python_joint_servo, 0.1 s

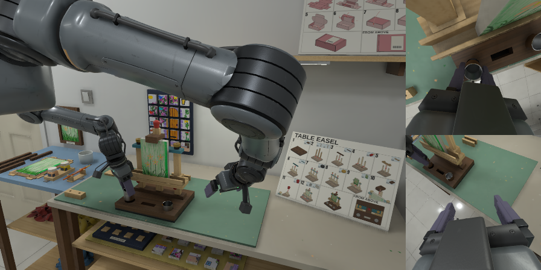R joints 60 64 -95 96 -22 16 50, 487 -238 204, 28 68 -68, 93 -38 0, 94. L joints 25 40 -62 103 -55 -56 110, 384 165 85, 25 -3 -97, -12 -99 0, 39. Torso joints 605. Base. Camera -92 -727 605, 68 68 -29, 71 -71 0
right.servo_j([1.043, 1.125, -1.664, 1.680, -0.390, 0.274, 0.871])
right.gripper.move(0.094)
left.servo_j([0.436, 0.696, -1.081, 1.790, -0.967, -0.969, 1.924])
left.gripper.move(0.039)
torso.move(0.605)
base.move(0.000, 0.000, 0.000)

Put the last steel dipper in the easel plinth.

left.servo_j([0.438, 0.688, -1.084, 1.780, -0.968, -0.977, 1.922])
left.gripper.move(0.001)
